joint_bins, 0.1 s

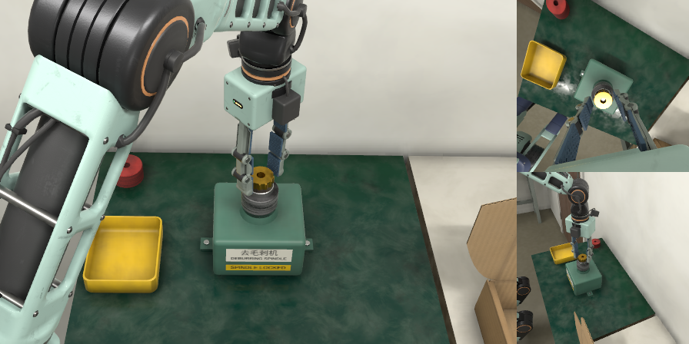R joints 39 29 19 93 -11 59 -65, 501 -219 172, 1 0 -100, 74 -67 1, 49. Torso joints 286. Camera -219 -247 879, 71 3 -70, 8 -100 4

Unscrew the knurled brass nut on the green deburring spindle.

121 127 119 128 133 128 167 90 128
